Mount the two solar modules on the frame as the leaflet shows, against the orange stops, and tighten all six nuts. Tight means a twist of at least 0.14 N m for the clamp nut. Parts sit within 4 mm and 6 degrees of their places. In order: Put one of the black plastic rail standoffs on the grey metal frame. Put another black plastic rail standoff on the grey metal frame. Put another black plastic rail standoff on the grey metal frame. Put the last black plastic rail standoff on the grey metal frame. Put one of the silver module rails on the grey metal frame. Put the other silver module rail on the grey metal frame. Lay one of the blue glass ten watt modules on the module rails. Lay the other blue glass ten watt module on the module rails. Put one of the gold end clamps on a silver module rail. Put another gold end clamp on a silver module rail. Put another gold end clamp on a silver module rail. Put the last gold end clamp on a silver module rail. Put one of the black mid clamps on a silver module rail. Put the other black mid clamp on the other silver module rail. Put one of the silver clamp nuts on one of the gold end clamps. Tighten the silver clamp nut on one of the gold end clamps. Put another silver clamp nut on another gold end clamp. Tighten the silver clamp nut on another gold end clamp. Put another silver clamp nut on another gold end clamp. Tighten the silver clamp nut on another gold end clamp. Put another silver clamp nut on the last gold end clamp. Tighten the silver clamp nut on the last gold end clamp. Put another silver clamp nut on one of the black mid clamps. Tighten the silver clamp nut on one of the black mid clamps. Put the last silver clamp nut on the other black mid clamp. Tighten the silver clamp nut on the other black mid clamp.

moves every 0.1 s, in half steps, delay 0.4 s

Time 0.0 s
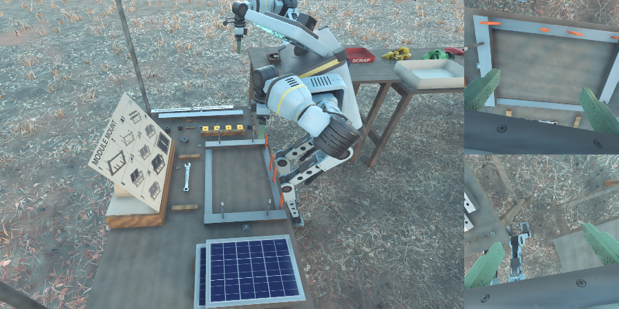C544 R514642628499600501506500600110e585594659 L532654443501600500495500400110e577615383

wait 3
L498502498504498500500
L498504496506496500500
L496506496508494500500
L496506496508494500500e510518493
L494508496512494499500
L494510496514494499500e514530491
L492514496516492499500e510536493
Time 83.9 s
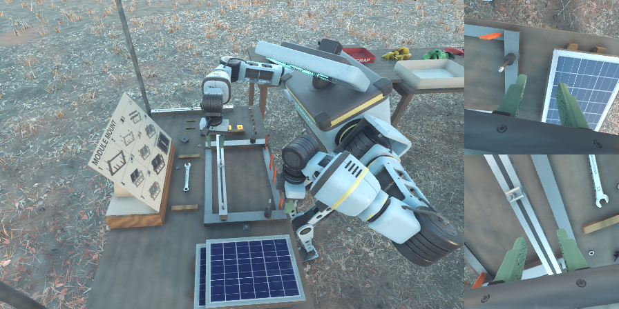C544 R484678448499600500401499515043e501626524 L545661358500600500496500400042e604624311

R464510600500534500500
R464508600500534500500
R464508600500534500500e532502562
R464508600502532500500e531498554
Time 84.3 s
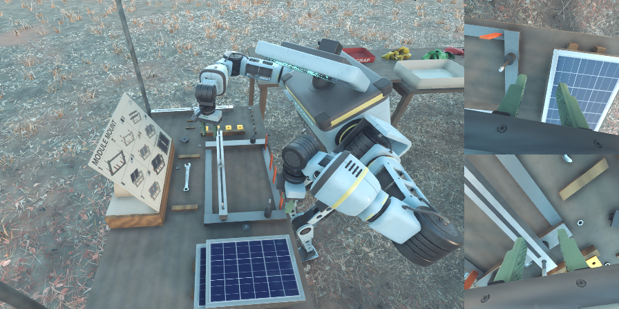C544 R476680470499600500408500539043e504628542 L545661358500600500496500400042e604623311

R464508600502534500500
R464510600500534500500
R464510602500534502500
R464508600500534502500
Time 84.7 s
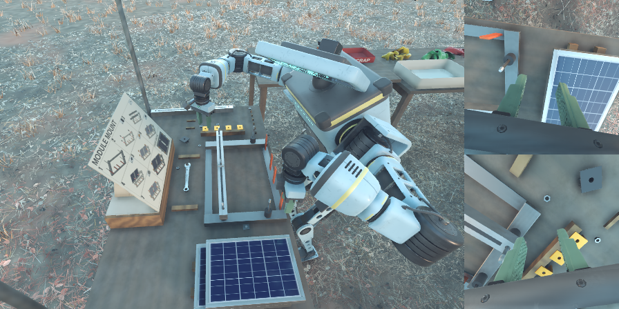C544 R468682492500600499421500561043e511630557 L545661358500600500496500400042e604624311

R464510600502534500500
R464510600502534500500e517502521
R464508600500534500500e515498517
R464508602500534500500e513502513
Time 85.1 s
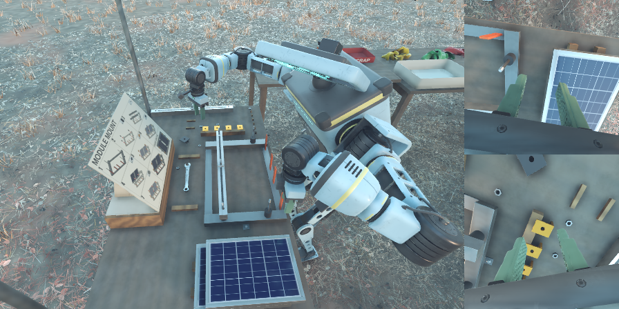C544 R460684514499600499439500579043e517631567 L545661358500600500496500400042e604623311

R464508600500534502500e506504508
R466510600502532502500e502504502
R466508596502532500500e496500492
R472514576500526500500e489506489
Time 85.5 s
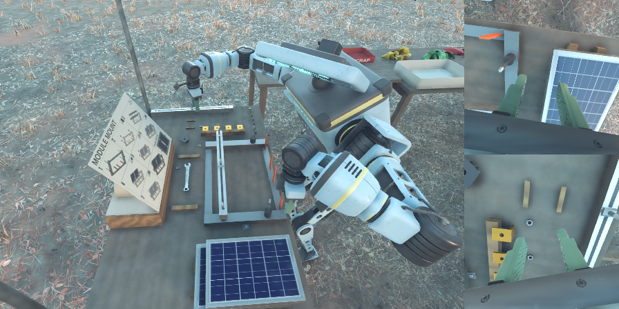C544 R453686536500600500461500592043e521632572 L545661358500600500496500400042e604624311

R484522541500514500500
R493518514
R498510502
hold
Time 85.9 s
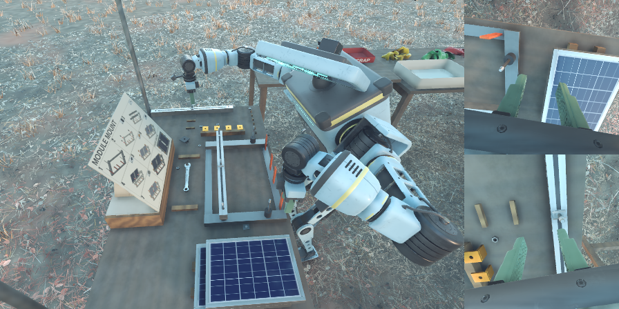C544 R445688557500600500485500599043e521633572 L545661358500600500496500400042e604623311

hold
R500520500
R500542500
R500556500
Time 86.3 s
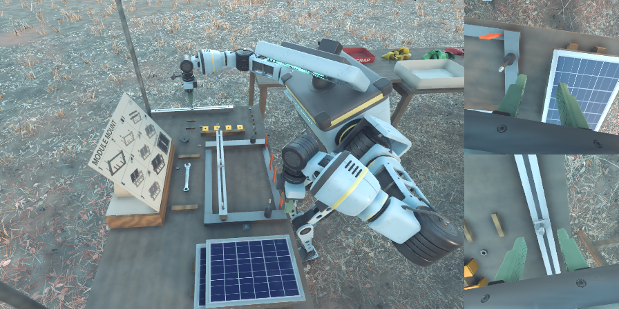C544 R443691563500600499491501600043e520635571 L545661358500600500496500400042e604624311

R500556502502500502500
R500548502
R502536500
R500528500
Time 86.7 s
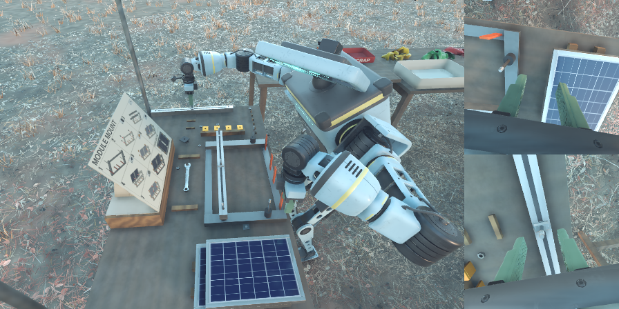C544 R443696563500600500491500600043e520636571 L545661358500600500496500400042e604624311

R500522500
R500512500
hold
hold
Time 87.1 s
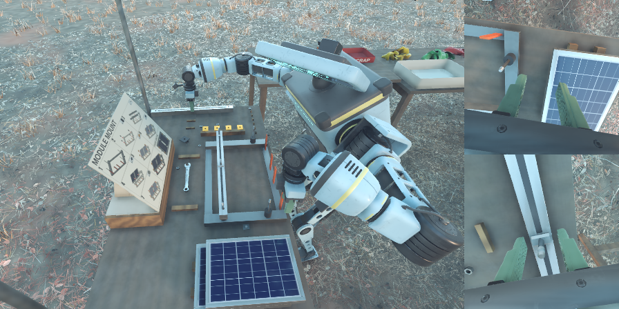C544 R443706563499600501491499600043e520641570 L545661358500600500496500400042e604624311

R500500500500500500460
R500500500500500500460
R500500500500500500463
hold
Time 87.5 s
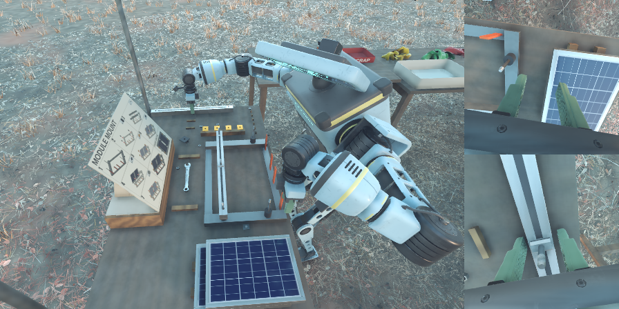C544 R443709563499600501491499600043e520642570 L545661358500600500496500400042e604624311

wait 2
R500474500
R500446500e502474506
R502416496e502460508
R507398488
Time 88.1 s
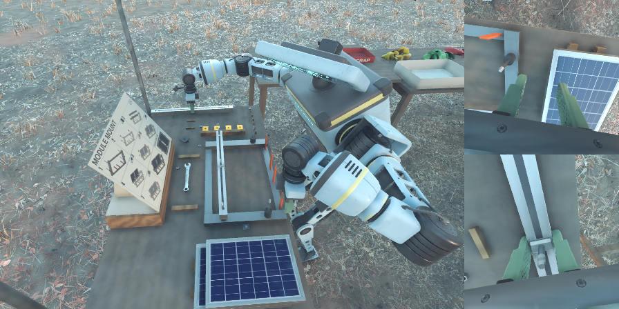C544 R443709563499600501491499600029e520642570 L545661358500600500496500400042e604624311

R518398469498492500500
R531410452498482500500
R542428435500476500500
R552442423500474500500
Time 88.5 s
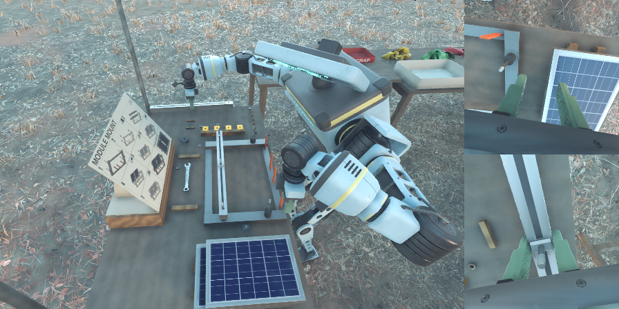C544 R443699563499600501491499600029e520637571 L545661358500600500496500400042e604624311

R557456417500472500500
R557466415500472498500e511486509
R559476412498470498500e502488504
R561484410498470498500e500492498
